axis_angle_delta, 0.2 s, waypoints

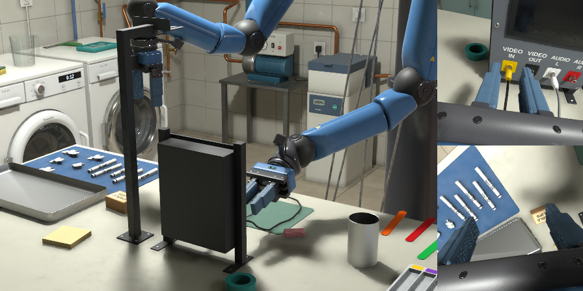R 614 -225 241, 0 0 -100, 0 100 0, 94. L 603 213 96, 89 38 -26, 39 -92 0, 28. Base. Camera 1360 1335 662, -50 -81 -31, -85 53 -2

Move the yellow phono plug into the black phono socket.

right position: 0.0 0.0 0.0
left position: 0.9 0.4 -1.2
base: 0.0 0.0 0.0
